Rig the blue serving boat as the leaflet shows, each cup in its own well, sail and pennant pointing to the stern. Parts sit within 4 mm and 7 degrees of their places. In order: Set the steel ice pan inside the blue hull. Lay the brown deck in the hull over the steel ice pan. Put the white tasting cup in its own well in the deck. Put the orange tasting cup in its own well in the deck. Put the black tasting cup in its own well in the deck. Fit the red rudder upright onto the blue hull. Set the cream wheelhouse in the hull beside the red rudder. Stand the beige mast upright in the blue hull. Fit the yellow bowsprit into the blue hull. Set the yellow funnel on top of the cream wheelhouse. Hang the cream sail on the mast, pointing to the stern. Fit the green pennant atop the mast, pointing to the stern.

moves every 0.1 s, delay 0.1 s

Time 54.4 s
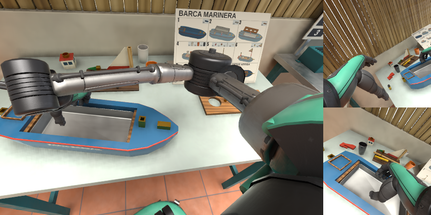C550 R444585313476597498495500600053t515513624i521581625m504581625r488581622l472583609e533554323 L355532276534584542491548413096t515512623i521394624m504394625r487393622l472396602e384541181 E468543

Rt500484501i502514501m501514501r501469483l503480497
Rt501480500i503520499m502521501r502461464l506459479
Rt500483498i502513499m502520499r502470453l506460458
Rt500490498i501509498r501488465l502477458
Ri500504499r501498483l501496472
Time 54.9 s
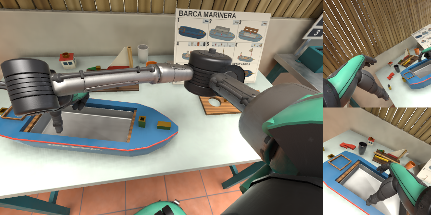C550 R444585313476597498495500600096t515491624i524603625m506604626r490540579l478538579e533554323 L355532276534584542491548413096t515512623i521394624m504394625r487393622l472396602e384541181 E468543

Rl501501492
R501499500t500501500i500501500m500499500r500501496l501501495
R506499505500498500500t500507501i500493500m500493500 L501500497
R514498513501495500500t500512501i500489501m500488500 L503500493501500500500
R523498522501491499500t500515501i500488500m500488500r500500499 L508499484502499499500
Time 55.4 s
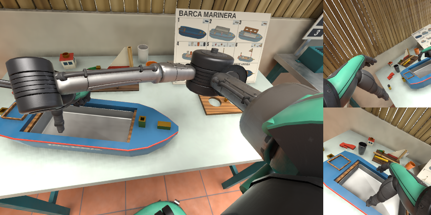C550 R446585314476597498493500600093t515492624i523599626m506602625r490540567l479539560e534554323 L356532275534584543491548413096t515512623i521394624m504394625r487393622l472396602e385541181 E468543

R529497527501488499500t500513500i500488500m500488500 L514498475503499499500
R532497528501487499500t500505500i500499500m500497500e552489505 L517498471503499499500e524439446
R530496527502488499500t500512500i500493500m500492500r500500498l500500499 L517499473503499499500e526441458
R528497526502489499500t500503500i500497500m500497500r500500499l500500501 L513499473503498499500e523472468
R526497526501489499500m500495500l500500501 L513500474503499499500e519497473
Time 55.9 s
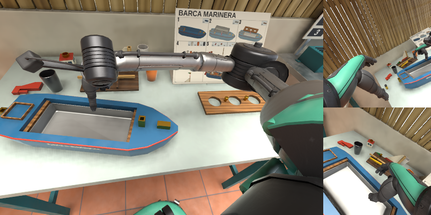C550 R460583328479598496473498596063t515510625i523587626m506588625r490540566l479539559e557549326 L362531263534581547493552415096t515512623i521394624m504394625r487393622l472396602e393521160 E468543

R528498526501489498500t500505500i500498500m500497500l500500501 L514501472503500498500e518510474
R531498526502488498500t501516499i500493500m500492499r500500498l500500498 L516502469503500498500e520515473
R535498527502486499500t500499500i500499500m500499500r500500501l501500500 L517500468504500499500e523515473
R542499528502484499500r500500501l501500500 L518499468504499499500e524515475
R548502528502483498500l500500501 L516501471503500498500e522516479
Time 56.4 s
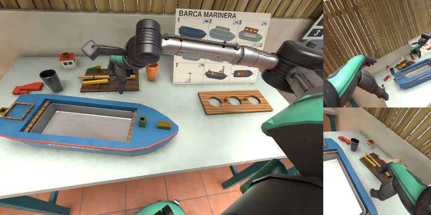C550 R479582343483598494449496586054t515514624i523583626m506583625r490540566l479539559e585543318 L371531247535576555497559419096t515512623i521394624m504394625r487393622l472396602e407525143 E468543

R552502526502482498500 L512500477502500499500e517513485
R553505523502481498500 L507500485e511508491
R554506520502481498500 L503500493
R554506519503480498500
R555506518503480498500
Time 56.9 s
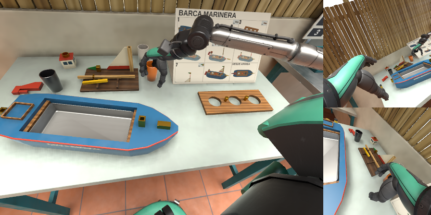C550 R504584353487599494426495567059t515510624i523584626m506584625r490540566l479539560e603536306 L375531240535575556498561421096t515512623i521394624m504394625r487393622l472396602e412529138 E468543

R556507517502481497500
R556507514502481497500
R555509511502480498500
R556510506502481498500
R556511502502481498500
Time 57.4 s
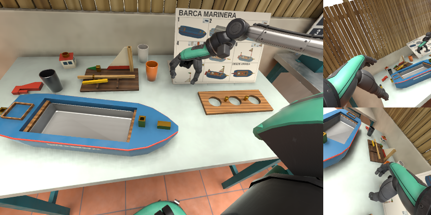C550 R536588361493600495406495535060t515510624i523584626m506584625r490540566l479539560e613529292 L375531240536575556498561421096t515512623i521394624m504394625r487393622l472396602e412529138 E468543

R556512498502482498500
R556514495502482498500
R556514494502482498500
R554514493502483497500
R551514493501484497500
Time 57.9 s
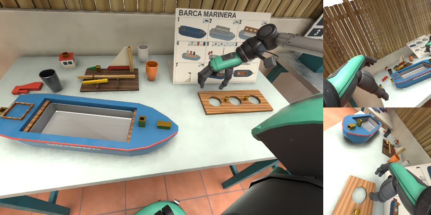C550 R562594359497600498400497507060t515510624i523584626m506584625r490540566l479539560e616527287 L375531240536575556498561421096t515512623i521394624m504394625r487393622l472396602e412529138 E468543

R544512494501486498500
R533509496501490499500
R521506497501493499500
R509502498
hold
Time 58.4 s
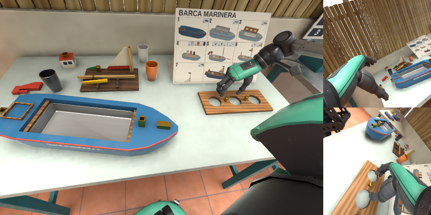C550 R580599356499600500401499488060t515510624i523584626m506584625r490540566l479539560e616526286 L375531240535575556498561421096t515512623i521394624m504394625r487393622l472396602e412529138 E468543

hold
R500500500
hold
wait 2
R499509500
R499518500
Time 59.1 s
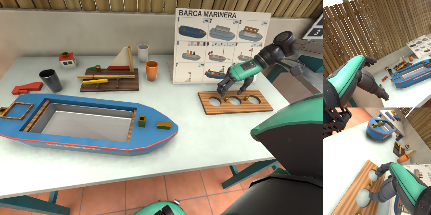C550 R580599356500600500401500488060t515510624i523584626m506584625r490540566l479539560e616526286 L375531240535575556498561421096t515512623i521394624m504394625r487393622l472396602e412529138 E468543

R499522500
R500520501
R501518500
R500516500
R500510500
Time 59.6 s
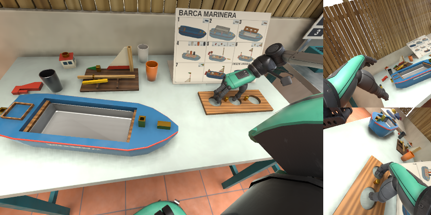C550 R579611356499600500401499488060t515510624i523584626m506584625r490540566l479539560e615529289 L375531240535575556498561421096t515512623i521394624m504394625r487393622l472396602e412529138 E468543

hold
hold
R501501500500500499500
hold
Rm501500501
Rt500504500i500498500m500497501
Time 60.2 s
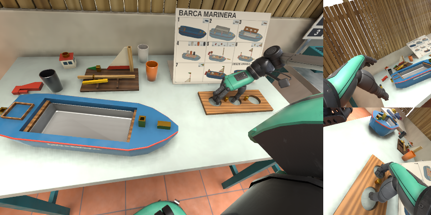C550 R579611357500600500401500488060t515510624i523584625m506585625r490540566l479539560e615529289 L375532240536575556498561421096t515512623i521394624m504394625r487393622l472396602e412529138 E468543

Rt500506500i500495500m500495500
Rm500495500
R501502500t500504500i500495500m500495500
Rt500504500i500495500m500495500
Rm500495500
Rt500504500i500495500m500495500
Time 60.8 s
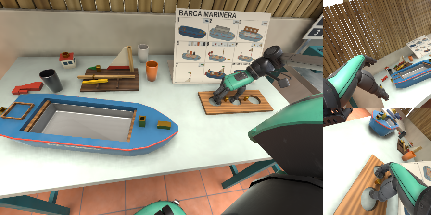C550 R579611357499600500401500488047t515516624i524579626m506579625r490540566l479539560e615529290 L375532240536575556498561421096t515512623i521394624m504394625r487393622l472396602e412529139 E468543

Rt500504500i500495500m500495500
Rt500504500i500495500m500495500
Rt500504500i500494500m500495500
Rt500504500i500494500m500495500
Rt500505500i500494500m501500500
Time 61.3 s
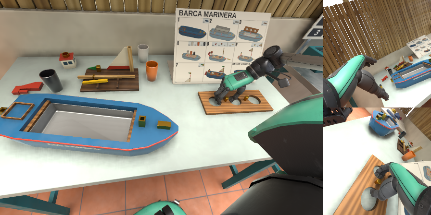C550 R579611357500600500401500488039t515520625i524576626m506572625r490540566l479539560e615529290 L375532240536575556498561421096t515512623i521394624m504394625r487393622l472396602e412529139 E468543

Rt500505500i500493500m500501500
Rt500500499i500493500
Rt500499500i500492500
Rt500502500i500496499m500499500
Rt501514498i499492498m500494499r500500499l500500499
Rt502524493i498487496m500489496r500500497l501500497
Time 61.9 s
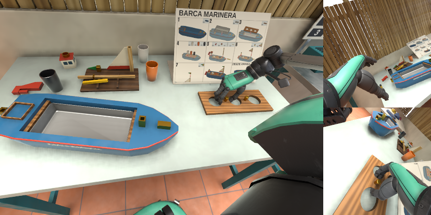C550 R579611357499600500401499488035t515521625i524571627m506572626r490540566l479539560e615529290 L375532240536575556498561421096t515512623i521394624m504394625r487393622l472396602e412529139 E468543

R502501500t503530490i498483495m499486495
R502494500r500500497l501501497
R501486500i498482495r500500497l501501497
R500481500m500487495
R499481499t503529490i497483495r500500497l500500498e504499492
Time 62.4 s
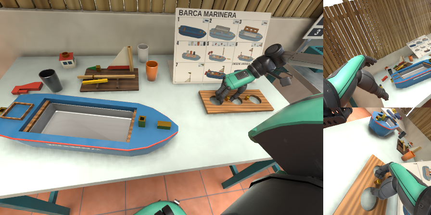C550 R580609356500600500401500488031t515524624i524570626m506570625r490540562l479540556e615528288 L375531240535575556498561421096t515512623i521394624m504394625r487393622l472396602e412529138 E468543

R500488499r500500497l500500498
hold
R501500500r500501498l500501498
hold
hold
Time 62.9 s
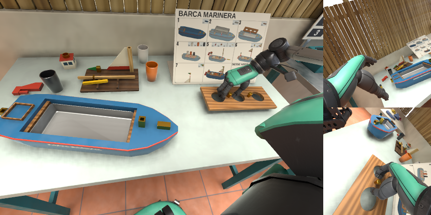C550 R579604357500600500401500488031t515524625i523570626m506570625r490540558l479540552e616528287 L375532240535575556498561421096t515512623i521394624m504394625r487393622l472396602e412529138 E468543

Rt502530490r499501499l500501499
hold
hold
R492491498500501499500i499484496m499488496r500501499
R483482495
R474471492
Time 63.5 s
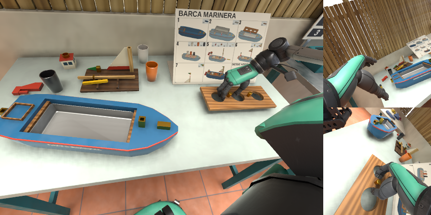C550 R578604356500600500401500488031t514524625i524569625m506570625r490542557l478542551e616528286 L375532240535575556498561421096t515512623i521394624m504394625r487393622l472396602e412529138 E468543

R467465489500501500500
R462460489500502500500
R460458488
R460457488499502500500
R460458488
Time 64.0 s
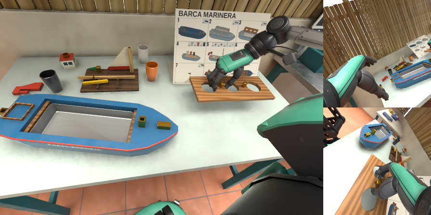C550 R561586351501600500400501490031t514524625i525569626m506570625r490542556l478542551e618525282 L375532240535575556498561421096t515512623i521394624m504394625r487393622l472396602e412529138 E468543

R459459488500502500500
R458461487
R454467486499502500500
R450473486t504530490r500501499
R447482485500502500500
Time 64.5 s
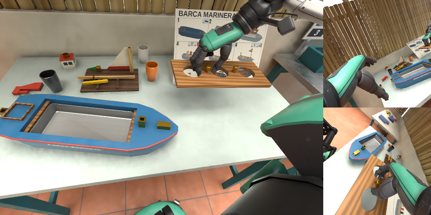C550 R540566345501600499400501493031t514524625i525569626m506570625r490542556l478542551e616526287 L375532240535575556498561421096t515512623i521394624m504394625r487393622l472396602e412529138 E468543

R446488484500502500500
R444494483500502500500
R444497483500502500500
R444499483500502500500
R444499483500502500500
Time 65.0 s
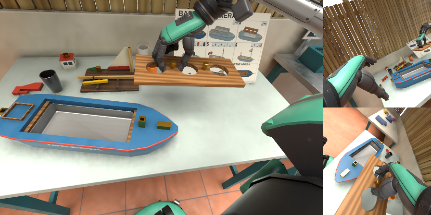C550 R509561336502600498400502497031t514524625i525569626m506570625r490543556l478542551e602533306 L375532240535575556498561421096t515512623i521394624m504394625r487393622l472396602e412529138 E468543

R443500482500502500500e459510534
R443500482500502500500
R444499483500502500500
R444499483500502500500t505530490
R444500483500503500500
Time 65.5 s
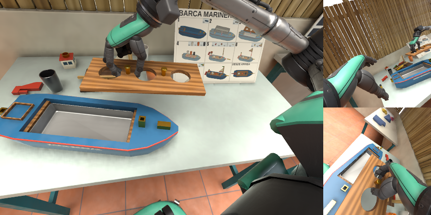C550 R482561328502600498400502500031t514524625i525569626m506570625r490543556l478542551e584537320 L375532240535575556498561421096t515512623i521394624m504394625r487393622l472396602e412529138 E468543

R445500483
R445503484500502500500e447498512
R446508484500502500500e449498508
R452520486500502500500e456504503
R461532488501502499500e465511500
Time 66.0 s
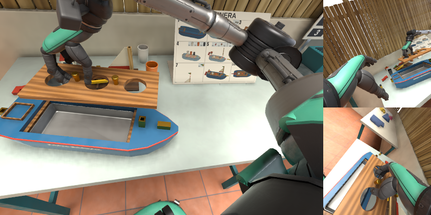C550 R453562319503600497400503504031t515524625i525570626m506570625r490543556l478542551e556538328 L375532240535575556498561421096t515512623i521394624m504394625r487393622l472396602e412529138 E468543

R473541492501502500500e478515498
R484544496500502500500e489518497
R492538499e497516497
R496530500e499512497
R499523499
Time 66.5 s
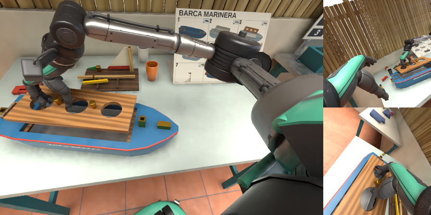C550 R440581315503600496400504507031t515524625i525570626m506570625r490543556l478542551e545545327 L375532240535575556498561421096t515512623i521394624m504394625r487393622l472396602e412529138 E468543

R500518500
R501511501
hold
R500499500
hold
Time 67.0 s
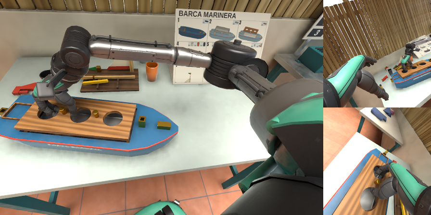C550 R439589315503600497400503507031t515524625i525570626m506570625r490543556l478542551e545549326 L375532240536575556498561421096t515512623i521394624m504394625r487393622l472396602e412529138 E468543

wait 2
R501502501
R501504501501501499500
R501506501t503530489
R500506500
R501506500
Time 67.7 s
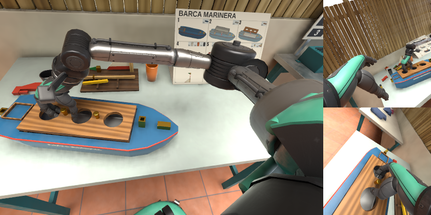C550 R440591316504600497400504508031t515524625i525570626m506570625r490543556l478542551e545550326 L375532240536575556498561421096t515512623i521394624m504394625r487393622l472396602e412529138 E468543

R501506500
R501506500
R500506500
hold
R500500499
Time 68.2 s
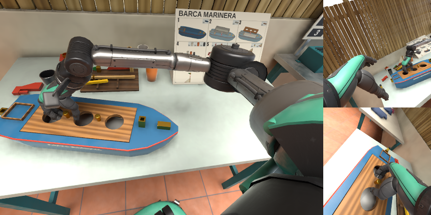C550 R440595316504600497400504508031t515524624i525570626m506570625r490543556l478542551e546551325 L375532240536575556498561421096t515512623i521394624m504394625r487393622l472396602e412529138 E468543

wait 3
R500500500500500500500t501516496i498492498m500494498
Rt500499500i500499500m500499500
Ri500501500m500501500
Rt500499500i501502500m500502500
Rt500499500i500502500m500502500
Rt500498500i500503500m500503500
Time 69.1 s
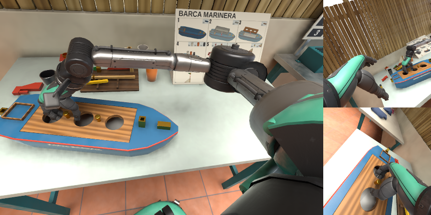C550 R440595316504600497400504508036t515521625i525572626m506572625r490543556l478542551e546551325 L375532240536575556498561421096t515512623i521394624m504394625r487393622l472396602e412529138 E468543

Rt500492499i500507499m500508500r500499504l500499501
Rt500494499i499506499m500506500l501498505
Rt500496500i499504500m500503500r500498507l500499504
Ri499501500l500499503
Rt500501500r500500503l500500502
Rt500501500i500499500r500500502
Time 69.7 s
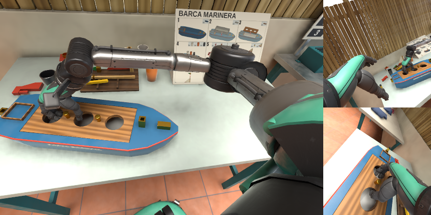C550 R440595316504600497400504508048t515515624i524579625m506578625r490541562l478540555e546551325 L375532240536575556498561421096t515512623i521394624m504394625r487393622l472396602e412529138 E468543

R500496500r500500502l500500502
R500489500
R500482500r500500502l500500502
R500479500r500499501
R500479500l501500501
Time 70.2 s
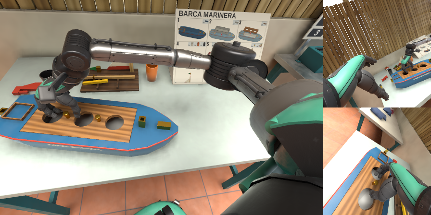C550 R440589316503600498400504508047t515516624i524578625m506578625r490541566l478540558e545549326 L375532240536575556498561421096t515512623i521394624m504394625r487393622l472396602e412529138 E468543

R500482500l501500501
R500488500
hold
hold
hold
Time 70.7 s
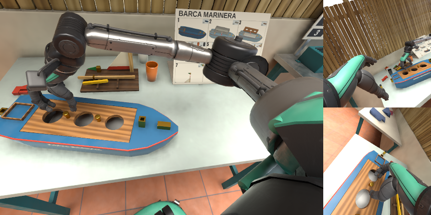C550 R439584316504600497400504508047t515516624i524578625m506578625r490540566l479540559e545547326 L375532240536575556498561421096t515512623i521394624m504394625r487393622l472396602e412529138 E468543

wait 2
R504497509501502500500t500494500i500506500m500506500
R508494518502504500500t500489500i500512500m500511500e509492502
R513490530504506500500t500486500i500514500m500514500
R517488538505508500500
R520486543506509500500t500495500
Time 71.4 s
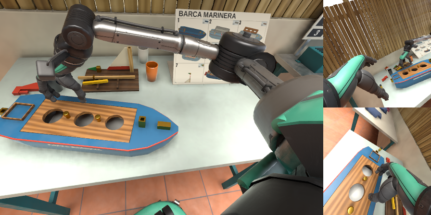C550 R443581325504600501401503514071t515504624i524590626m506590625r490540566l479540559e548545327 L375532240536575556498561421096t515512623i521394624m504394625r487393622l472396602e412529138 E468543

R521486546506509499500m500501500
R521488547507510499500
R521490548507510499500
R521492548507510499500
R521494548507510500500e512493500
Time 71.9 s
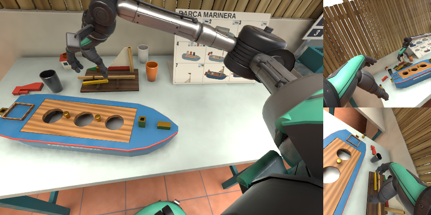C550 R454575349506599512405502531076t515501624i524592625m506592625r490540566l479540559e557541327 L375532240536575556498561421096t515512623i521394624m504394625r487393622l472396602e412529138 E468543

R522497548507511500500e511494500
R522499549507511500500e509497499
R521500549507510499500e506498499
R521501548507510499500
R521504548507510499500
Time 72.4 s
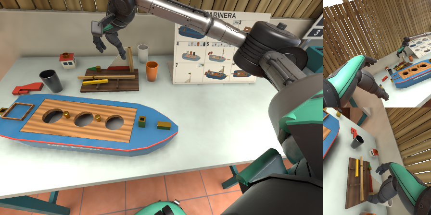C550 R466574375510597522413498549076t515501624i524592625m506592625r490540566l479540559e561539327 L375532240535575556498561421096t515512623i521394624m504394625r487393622l472396602e412529138 E468543

R521505548507510500500
R521508548507510500500
R521510548507511500500
R520513547507510500500
R519515545507510500500
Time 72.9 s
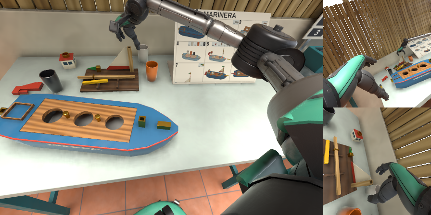C550 R477577400515594530423492564076t515501624i524592625m506592625r490540566l479540559e561540327 L375532240535575556498561421096t515512623i521394624m504394625r487393622l472396602e412529138 E468543

R518515542507509499500e489502501
R516513537506508499500
R512509529505506500500
R508507519503504500500
R504504510502502500500
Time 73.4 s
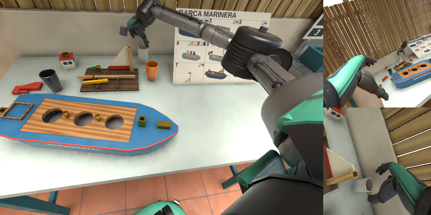C550 R486584419521591536433487573076t515501624i524592625m506592625r490540566l479540559e555542327 L375532240535575556498561421096t515512623i521394624m504394625r487393622l472396602e412529138 E468543

hold
hold
hold
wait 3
R499499500
hold
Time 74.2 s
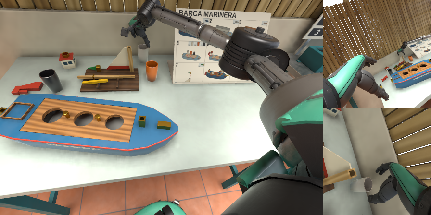C550 R486585421521591537433486573076t515501624i524592625m506592625r490540566l479540559e553542327 L375532240536575556498561421096t515512623i521394624m504394625r487393622l472396602e412529138 E468543

hold
hold
R502509500
R503518501
R503521503
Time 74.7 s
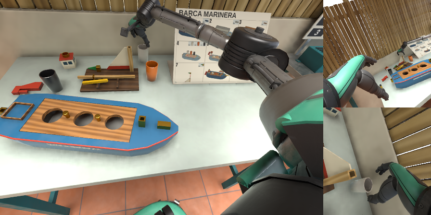C550 R486585421521591537433486573076t515501624i524592625m506592625r490540566l479540559e553543327 L375532240536575556498561421096t515512623i521394624m504394625r487393622l472396602e412529138 E468543

R502519504
R501517503
R501515503
R500509502
hold
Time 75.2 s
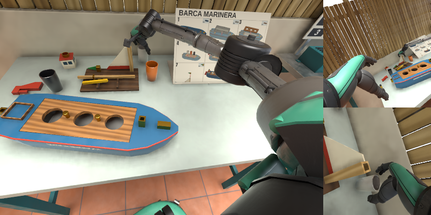C550 R487596423521591537434486573076t515501624i524592625m506592625r490540566l479540559e551547327 L375532240535575556498561421096t515512623i521394624m504394625r487393622l472396602e412529138 E468543

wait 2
Rt500505500i500495500m500495500
hold
Rt500505500i500495500m500495500
Rt500505500i500495500m500495500
Rt500505500i500495500m500495500
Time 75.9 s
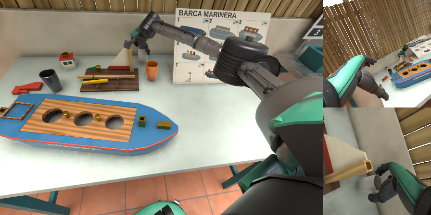C550 R487596423521591537433486573067t515506624i524588625m506588625r490540566l479540559e551547327 L375532240536575556498561421096t515512623i521394624m504394625r487393622l472396602e412529138 E468543

Rt500505500i500495500m500495500
Rt500504500i500495500m500495500
Rt500504500i500495500m500495500
Rt500504500i500495500m500495500
Rt500504500i500495500m500495500
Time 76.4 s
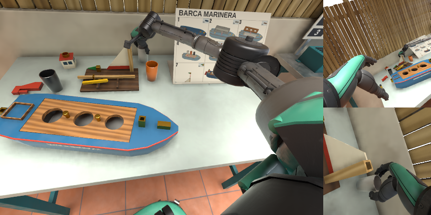C550 R487596423521591537433486573053t515512624i524580625m506580625r490540566l479540559e551547327 L375532240536575556498561421096t515512623i521394624m504394625r487393622l472396602e412529138 E468543

Rt500499500i500495500m500501500
Rt500501500i500499500m500499500
Rt501512499i499496499m500495499r500501499l500500499
Rt502524496i499491498m500489497r500500497l500500497
Rt502530493i499486497m500486496
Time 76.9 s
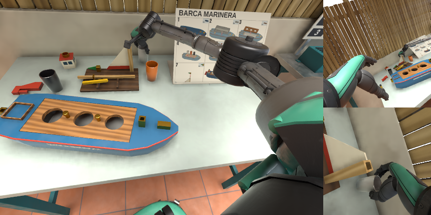C550 R487596423521591537433486573048t515514624i524576625m506578625r490540565l479540559e551547327 L375532240536575556498561421096t515512623i521394624m504394625r487393622l472396602e412529138 E468543

Rr500500497
R500495500t502529493i498484497m500485496r500500497l501501498
R500487500l501501498
R500481500r500500497l501501498
R500481499r500500497l500500498
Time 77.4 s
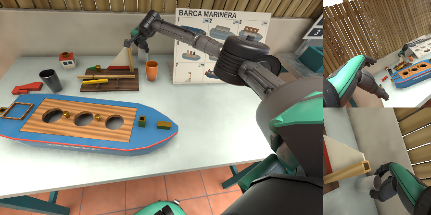C550 R487594423521591537433486573046t515516624i524576625m506577625r490540561l479540555e551546327 L375532240536575556498561421096t515512623i521394624m504394625r487393622l472396602e412529138 E468543

R500486499
Ri499485497r500501498l500500498
hold
hold
Rr499501499l500501499
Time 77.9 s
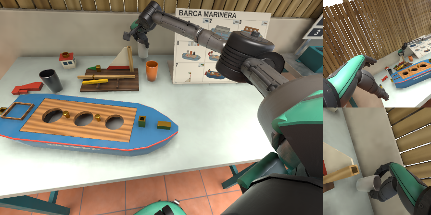C550 R487589423521591537433486573046t515516624i524576625m506577625r491541558l479541552e552544327 L375532240536575556498561421096t515512623i521394624m504394625r487393622l472396602e412529138 E468543

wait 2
R493493495500497500500r500501499
R484485489500494500500
R475476483500491500500e499489501
R469471478500488500500e497487502
R464467475500486500500e494487502
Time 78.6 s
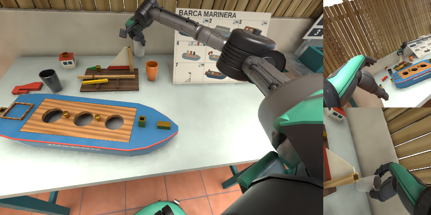C550 R480582418518591539427486566046t515516624i524576625m506577625r490542556l478542551e552541327 L375532240535575556498561421096t515512623i521394624m504394625r487393622l472396602e412529138 E468543

R462467474499485500500
R462466474499485500500
R463467473499484499500
R463470468500484500500
R464474464500484500500
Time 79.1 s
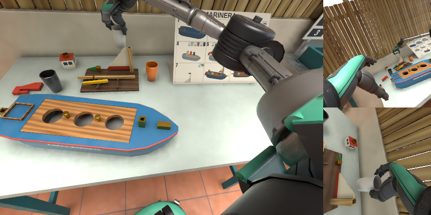C550 R462567406508591541413487547046t515516624i524576625m506577625r490542556l478542551e547537328 L375532240536575556498561421096t515512623i521394624m504394625r487393622l472396602e412529138 E468543

R466481459499484500500e492493500
R468487456499483500500e495495500
R470494452499483500500
R473498450500484500500
R474500449500484500500
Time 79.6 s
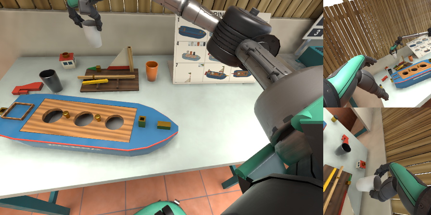C550 R442558382495591541402487516046t515516624i524576625m506577625r490542556l478542551e544535328 L375532240536575556498561421096t515512623i521394624m504394625r487393622l472396602e412529138 E468543

R476500449499484499500
R478502447499484499500
R482504446499484500500e498502500
R488507445499484500500
R493508445499484500500
